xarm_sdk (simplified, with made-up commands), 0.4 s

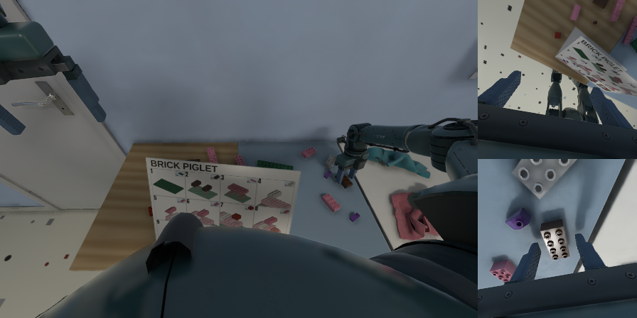R 395 -550 786, -26 -3 -97, 11 -99 0, 56. L 407 199 1224, 0 0 -100, 0 -100 0, 110. Base. Head -15 50. Camera 104 -20 1405, 62 -17 -77, -26 -97 0
right.set_servo_cartesian([394.5, -550.3, 785.6, -179.9, 14.9, 6.6])
right.set_gripper_position(430)
left.set_servo_cartesian([407.3, 199.0, 1223.9, 179.9, 0.0, 0.0])
left.set_gripper_position(850)
base.move(0.0, 0.0, 0.0)
head.move(-15.1, 50.0)

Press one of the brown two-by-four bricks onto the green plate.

right.set_servo_cartesian([394.2, -550.0, 782.6, -180.1, 14.5, 6.6])
left.set_servo_cartesian([407.1, 199.1, 1223.9, 179.9, 0.0, 0.0])
base.move(-0.1, 0.0, 0.0)
head.move(-15.0, 49.9)
